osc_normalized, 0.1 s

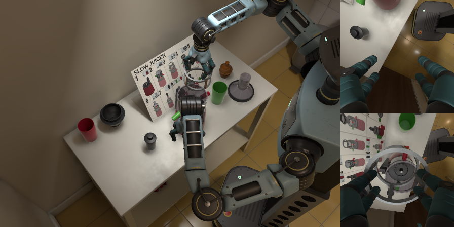R 501 -119 367, 0 -1 -100, -97 25 0, 70, tips 18 -44 131, 19 42 131, -19 40 131, -19 -42 131. L 431 167 303, 0 0 -100, -100 -6 0, 71, tips 18 44 131, 19 -44 131, -19 -44 131, -19 44 131. Base. Camera 279 684 1337, 21 -49 -85, -91 -41 1

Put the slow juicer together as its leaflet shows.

[-0.004, 0.061, -0.020, -0.002, 0.001, 0.015, -1.00, 0.006, 0.000, 0.000, 0.000, 0.000, 0.000, 0.000, 0.000, 0.000, 0.000, 0.000, 0.000, 0.000, 0.000, 0.000, 0.000, 0.000, 0.000, -0.28, 0.000, 0.000, 0.000, 0.000, 0.000, 0.000, 0.000, 0.000, 0.000, 0.000, 0.000, 0.000, 0.000, 0.000, 0.000]
